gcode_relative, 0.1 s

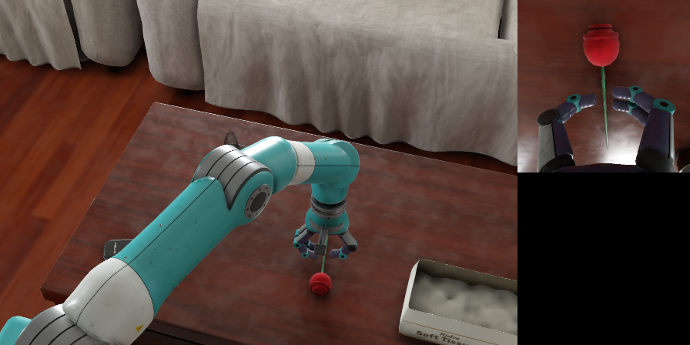R 515 -209 29, -8 -1 -100, -13 99 0, 18, tips 0 -16 108, 10 16 109, -10 16 109. Camera -274 -364 1124, 64 22 -74, 30 -95 -2

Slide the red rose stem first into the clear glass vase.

G91 G1 X-0.3 Y0.0 Z-4.7 A0.0 B0.0 C0.0 S14.0
M100 (thumb) 0.0 1.7 0.1
M100 (index) 0.0 -2.9 0.0
M100 (middle) 0.0 -3.4 0.0
